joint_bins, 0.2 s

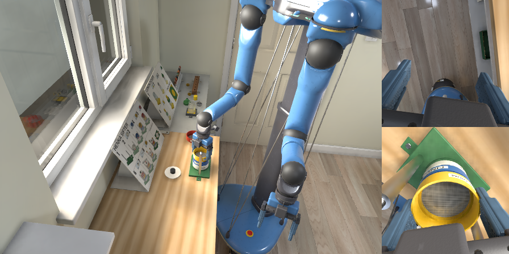R joints -27 -7 95 0 -88 1, 358 -76 99, 0 0 -100, 43 -90 0, 83. L joints 45 -5 116 0 -93 -5, 352 491 240, 22 22 -95, 65 -76 -3, 94. Torso joints 830. Base. Camera 855 846 1076, -33 -72 -61, -92 39 4

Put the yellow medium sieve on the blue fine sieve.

128 129 124 128 131 128 195 128 128 128 128 128 128 255 128 128 128 128
